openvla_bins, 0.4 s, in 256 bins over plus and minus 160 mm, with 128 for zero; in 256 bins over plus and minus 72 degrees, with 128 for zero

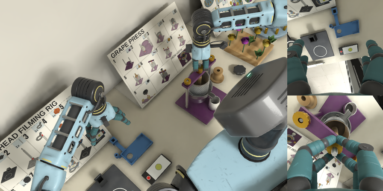R 219 -112 1009, 14 56 82, -4 83 -56, 0, tips 20 -5 127, 19 7 129, -19 8 129, -19 -9 129. L -120 110 871, 13 56 82, 85 -49 20, 112, tips 19 66 131, 19 -66 131, -19 -66 131, -19 66 131. Base. Camera 1014, -13 -55 -82

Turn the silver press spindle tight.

128 128 128 126 122 119 0 129 127 129 128 130 131 128 130 131 128 126 131 128 128 128 128 128 128 255 128 128 128 128 128 128 128 128 128 128 128 128 128 128 128
